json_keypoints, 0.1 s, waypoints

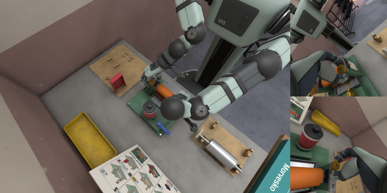R 541 -80 148, 1 0 -100, 82 -57 1, 35, tips 12 15 104, 20 63 105, 5 64 106, -8 34 55. L 539 91 146, 0 -1 -100, 98 21 0, 36, tips 13 -15 104, 20 -64 105, 5 -63 106, -8 -34 56. Base. Camera 779 164 715, -26 -34 -90, -72 69 -5
{"right": {"points": [540.1, -80.2, 267.7, 518.8, -64.4, 147.4, 564.2, -96.0, 148.0], "thumb": [12.1, 15.4, 104.1], "index": [20.0, 62.9, 105.3], "middle": [5.3, 63.7, 105.6], "ring": [-8.2, 34.0, 55.2]}, "left": {"points": [538.6, 91.3, 266.2, 565.7, 96.5, 146.1, 511.4, 84.6, 146.2], "thumb": [12.7, -15.3, 104.3], "index": [19.9, -63.5, 105.1], "middle": [5.0, -63.4, 105.5], "ring": [-8.4, -33.8, 55.6]}, "base": [0.0, 0.0, 0.000]}

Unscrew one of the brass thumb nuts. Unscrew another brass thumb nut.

{"right": {"points": [540.1, -79.7, 267.6, 519.3, -64.4, 147.3, 563.4, -95.1, 147.8], "thumb": [13.1, 16.4, 104.1], "index": [20.0, 61.9, 105.3], "middle": [5.3, 61.7, 104.6], "ring": [-8.2, 34.1, 54.5]}, "left": {"points": [538.7, 91.5, 266.3, 565.0, 96.6, 146.3, 512.3, 84.9, 146.3], "thumb": [13.4, -15.6, 104.3], "index": [19.9, -62.5, 105.1], "middle": [5.0, -61.4, 105.5], "ring": [-8.4, -34.1, 55.6]}, "base": [0.7, 0.5, 0.000]}
